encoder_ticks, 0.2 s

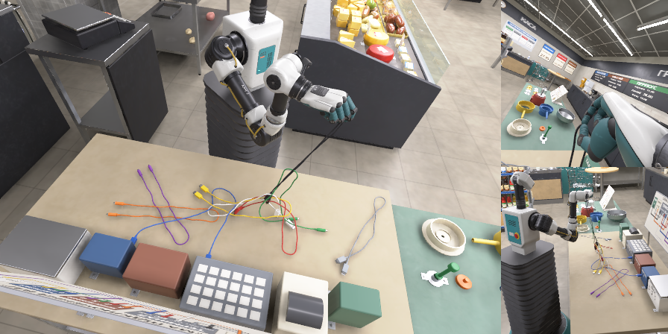R joints 53 -3 123 18 -97 5, 571 -141 443, 57 31 -76, 75 16 64, 0, tips 17 38 107, 19 52 109, 6 45 63, -10 43 56, -22 41 51. Torso joints 328. Base. Camera 844 -731 910, -48 45 -75, 62 78 7
2654,2017,3446,2252,946,2101,0,17,38,107,19,52,109,6,45,63,-10,43,56,-22,41,51,328,0,0,2048

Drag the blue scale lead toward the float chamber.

2642,1970,3406,2271,974,2041,0,18,46,103,21,44,104,6,45,63,-10,43,56,-21,41,51,328,0,0,2048
